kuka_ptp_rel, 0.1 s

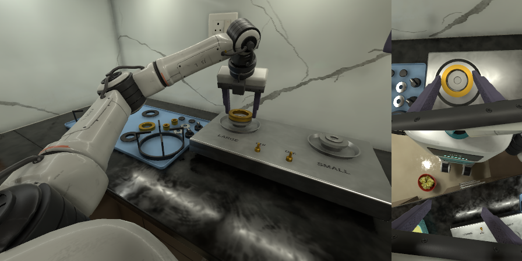R joints 159 -5 -111 51 -20 115 -120, 304 27 353, 0 0 -100, 0 100 0, 128. L joints 105 58 -81 86 -108 96 54, 581 434 119, 42 24 -88, 50 -87 0, 79. Torso joints 216. Base. Head 54 29. Camera 124 74 352, 52 71 -48, 81 -59 0

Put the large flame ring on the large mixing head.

L: PTP_REL {A1 -0.32, A2 0.17, A3 -0.07, A4 0.30, A5 -0.10, A6 -0.30, A7 0.20}
L: GRIP(69.1)
